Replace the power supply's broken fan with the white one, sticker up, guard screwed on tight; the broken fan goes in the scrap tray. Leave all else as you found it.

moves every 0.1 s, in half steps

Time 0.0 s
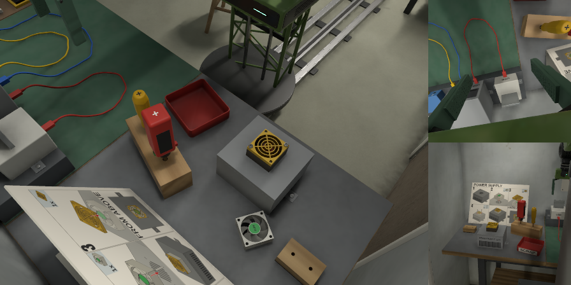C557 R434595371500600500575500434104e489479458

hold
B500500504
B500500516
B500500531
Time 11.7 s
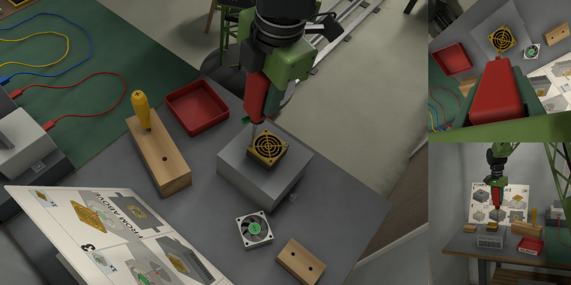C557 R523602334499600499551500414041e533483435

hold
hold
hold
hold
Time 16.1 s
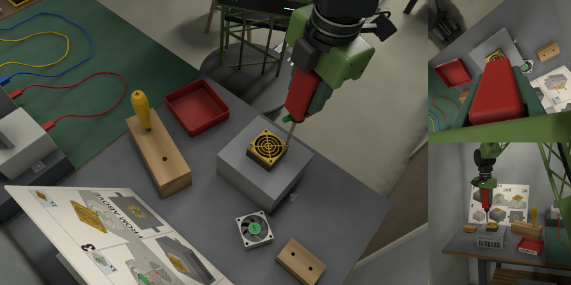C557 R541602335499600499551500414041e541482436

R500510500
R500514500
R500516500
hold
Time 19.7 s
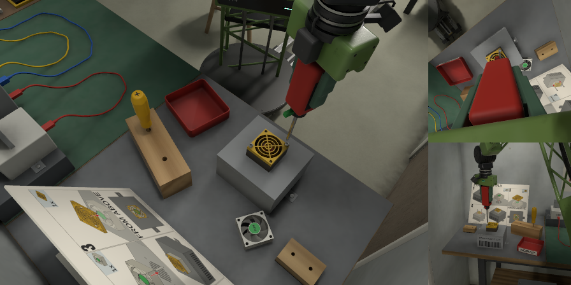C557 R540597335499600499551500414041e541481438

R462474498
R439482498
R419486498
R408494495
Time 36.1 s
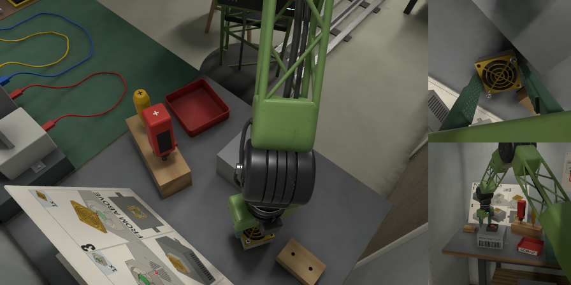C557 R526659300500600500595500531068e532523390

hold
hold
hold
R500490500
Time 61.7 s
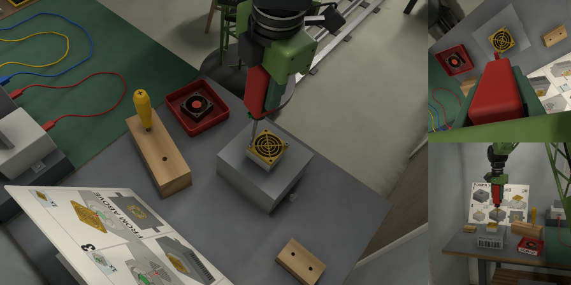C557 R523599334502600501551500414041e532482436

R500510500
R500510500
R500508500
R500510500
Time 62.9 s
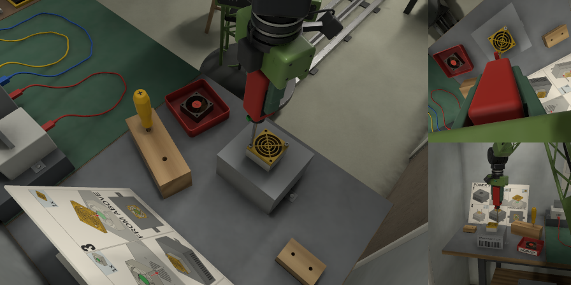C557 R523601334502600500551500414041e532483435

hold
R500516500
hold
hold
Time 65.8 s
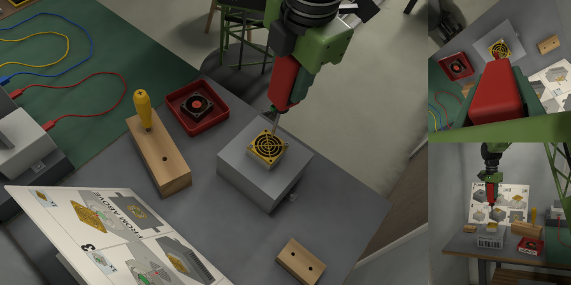C557 R535595335501600500551500414041e538480438

R545514503
R523514503
R507514501
R503510500
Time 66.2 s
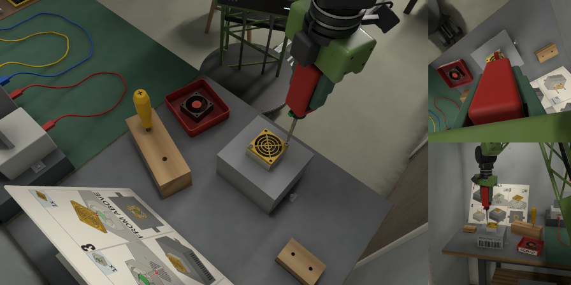C557 R541599335502600501551500414041e540481437

R500508500
R499510499
R500510500
R500510500
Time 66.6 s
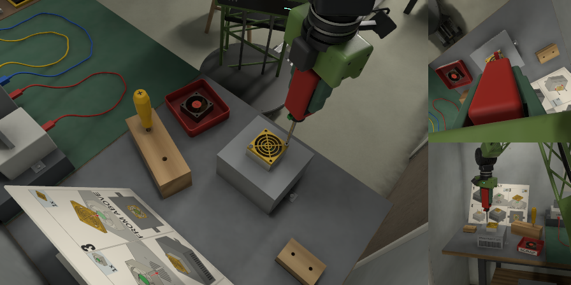C557 R541601335502600501551500414041e540482436

R500510500
R500514500
hold
hold
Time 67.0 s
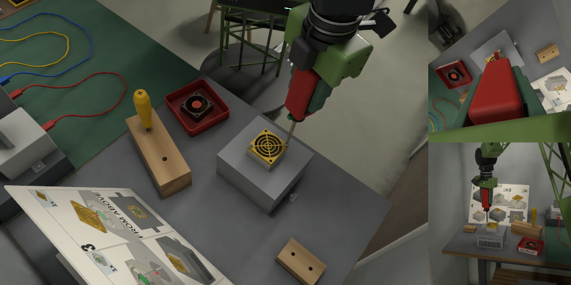C557 R541601336501600500551500414041e541482436

hold
hold
hold
hold
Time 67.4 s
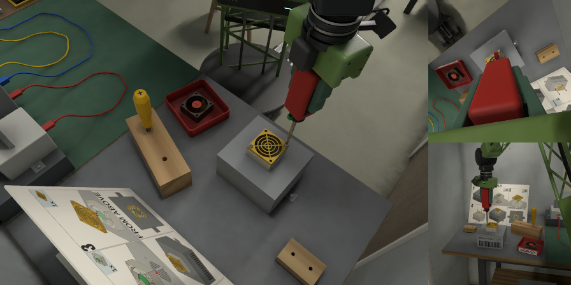C557 R541601336502600500551500414041e541482436

hold
hold
R500514500
hold
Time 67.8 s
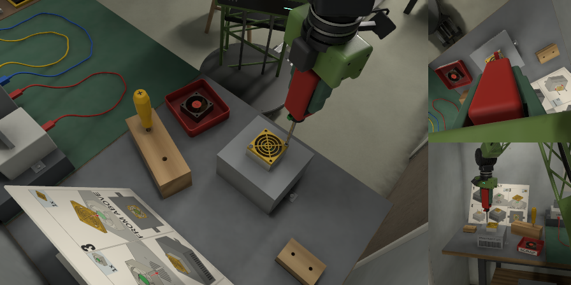C557 R541601336502600500551500414041e540482436

hold
hold
hold
hold
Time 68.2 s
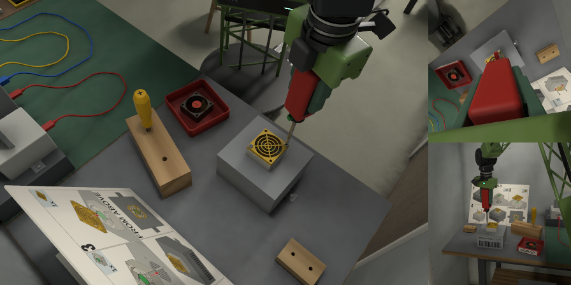C557 R541601336502600500551500414041e540482436

hold
R500512500
hold
R500512500
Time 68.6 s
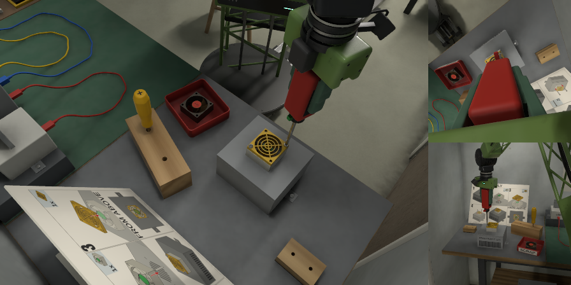C557 R541602336502600500551500414041e541482436

hold
R500512500
hold
hold
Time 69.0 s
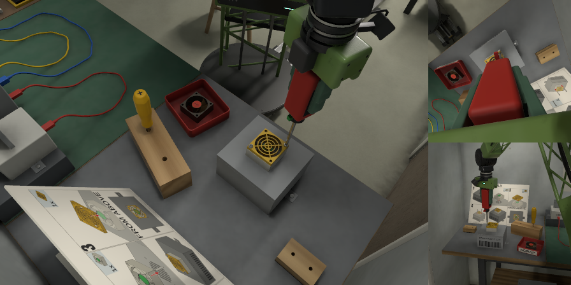C557 R541602336502600500551500414041e541482436

hold
R500514500
hold
hold
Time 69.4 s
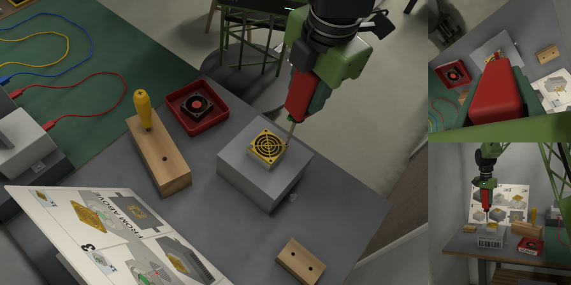C557 R541602336501600500552500415041e541482436

hold
hold
R500504500
R500494500
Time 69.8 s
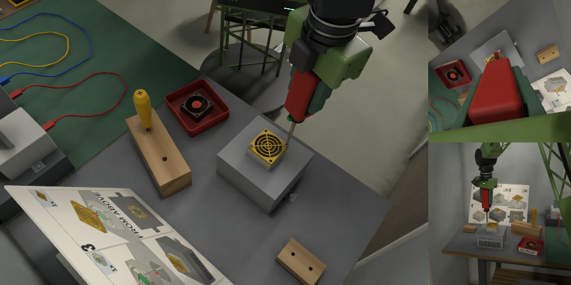C557 R541602336501600501553500415041e541482436

R500480500
R496466499
R480456500
R460448500
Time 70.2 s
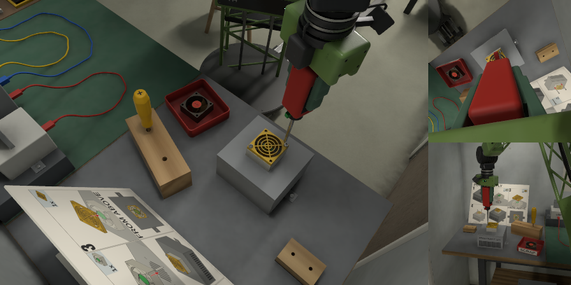C557 R538597335502600501551500414041e539482437

R438462500
R421492494
R407496497
R402498498
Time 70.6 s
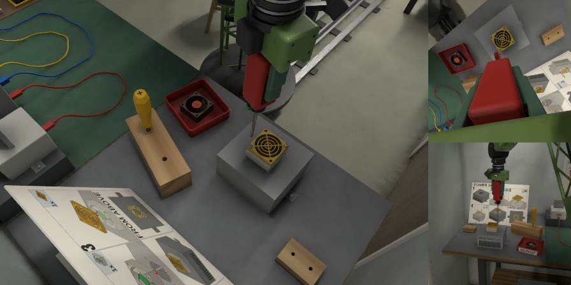C557 R520594335502600500551499414041e532481438

R401508497
R401514497501500501500
R404518497
R407524497
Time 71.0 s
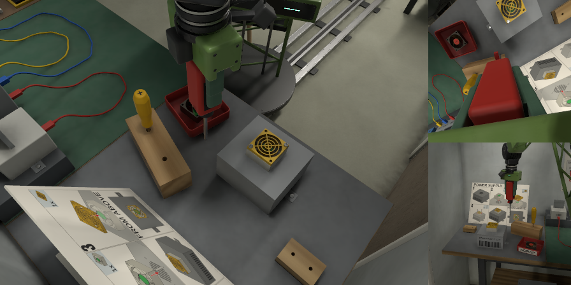C557 R498598334502600501551500414041e521484435

R408532498
R417538498
R435542497
R453538498
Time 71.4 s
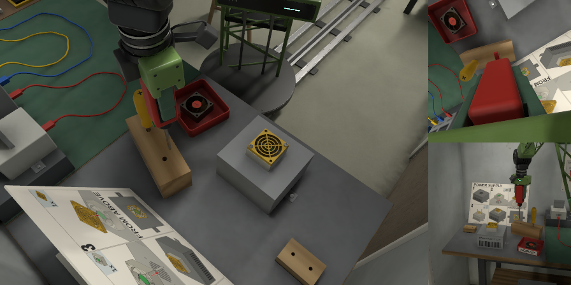C557 R482606333502600501551500414041e512488430

R475532500
R490520501
R499508501
hold
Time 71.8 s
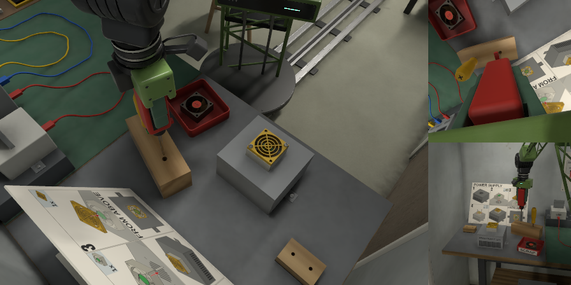C557 R479611333501600501551500414041e509490428

hold
hold
R501504499
R501510499
R500516500
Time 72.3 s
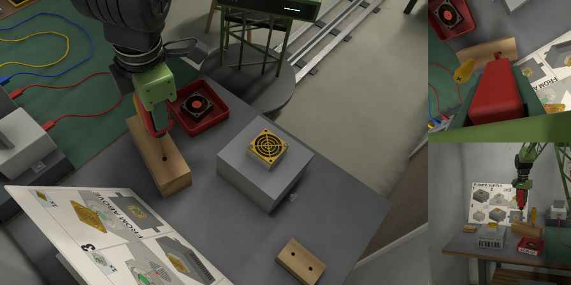C557 R480612333501600501551500414041e509491428

R500518500
R500522500
R500528500
R500540500
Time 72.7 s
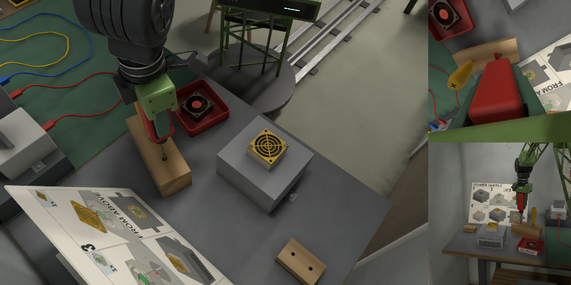C557 R479619333501600501551500414041e508493425

R500550500
R501548501
R501538501
R500524500
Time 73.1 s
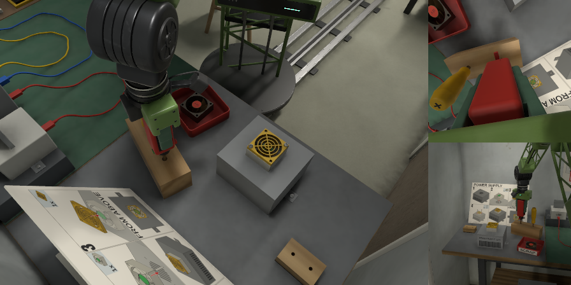C557 R480629333501600501551500414041e507496421

R500512500
R500504500
R501502501499500499535
hold
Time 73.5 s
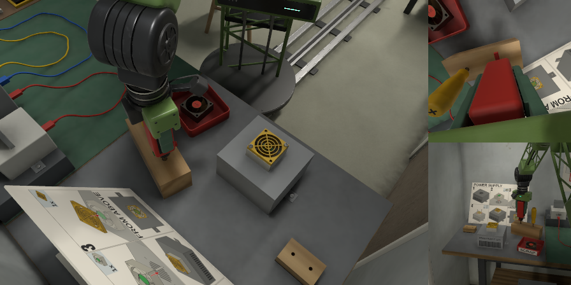C557 R480630333502600500551500414048e507497420

hold
hold
hold
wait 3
R500492500
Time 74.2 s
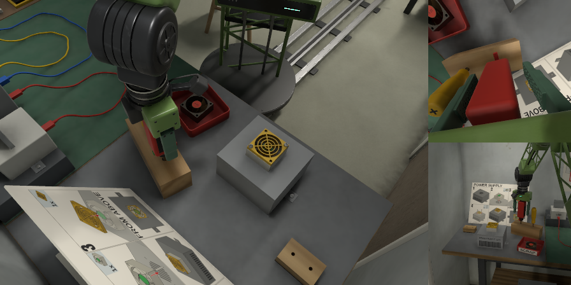C557 R480630333502600500551499414076e507497420

R500480500
R500460500
R500442500
R500422500
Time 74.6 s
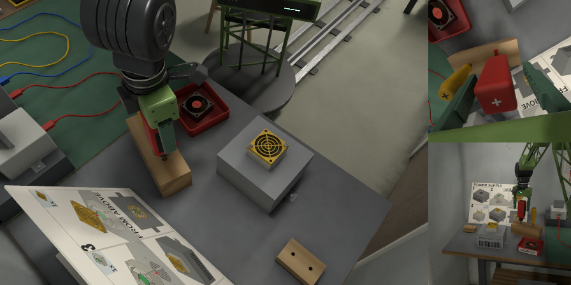C557 R480621333502600500551499414076e508494424

R500410500
R500410506
R500420514501500501528
R501430535
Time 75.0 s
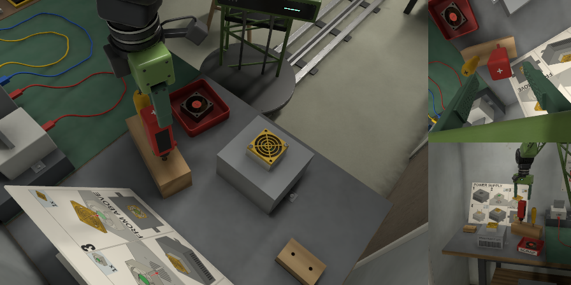C557 R480602334501600501551500414077e510487432

R504438555499500501500
R504452564499500501500
R504470558
R503488540
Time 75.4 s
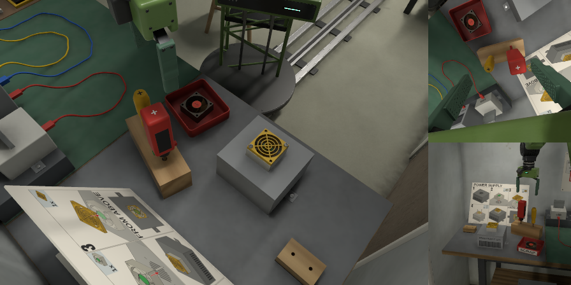C557 R480592347500600500551500414104e514479446

R500498525
hold
R500500503
hold
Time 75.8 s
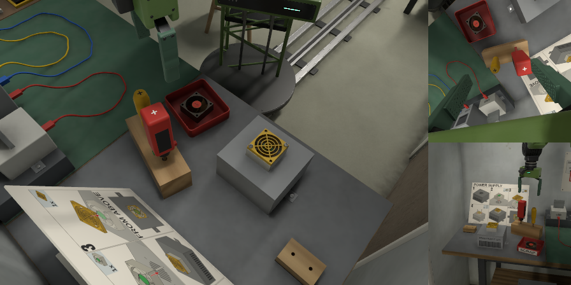C557 R480591350500600500551500414104e514477448

hold
hold
hold
hold
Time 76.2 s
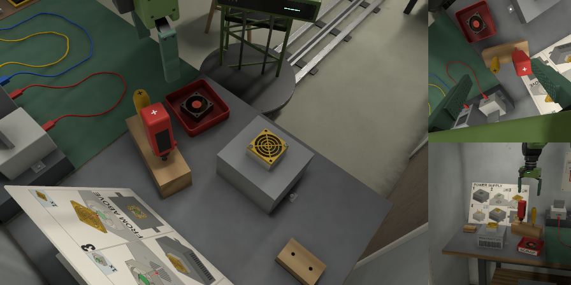C557 R481591350500600500551500414104e514477448

hold
hold
hold
hold
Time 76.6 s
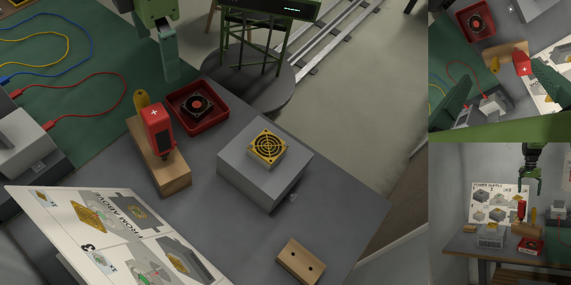C557 R481591350500600500551500414104e514477448

done
